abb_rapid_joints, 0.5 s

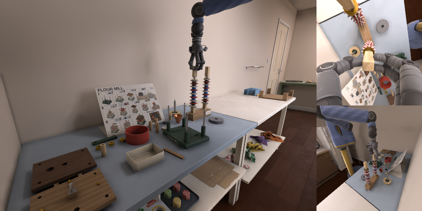R joints 61 128 -77 103 -75 14 -24, 152 -939 357, 0 0 -100, -5 100 0, 21, tips 0 -24 158, 15 18 160, -15 19 160. Torso joints 798. Base. Camera 608 9 376, -19 -95 -25, -98 20 -1
MoveAbsJ [61.0,127.6,-77.3,102.6,-75.1,14.0,-24.0], vmax, fine, tool0;
g_MoveTo 20.5;
Set_thumb [0.0,-24.4,158.3];
Set_index [15.2,18.5,159.8];
Set_middle [-15.2,18.7,159.8];
Set_torso [797.6];
Set_base [0.0,0.0,0.0];

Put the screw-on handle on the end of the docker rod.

MoveAbsJ [66.7,126.0,-77.9,101.4,-80.7,11.7,31.0], vmax, fine, tool0;
g_MoveTo 5.6;
Set_thumb [0.0,-17.4,155.7];
Set_index [15.2,12.2,157.7];
Set_middle [-15.2,13.8,158.0];
Set_base [0.1,0.0,0.0];
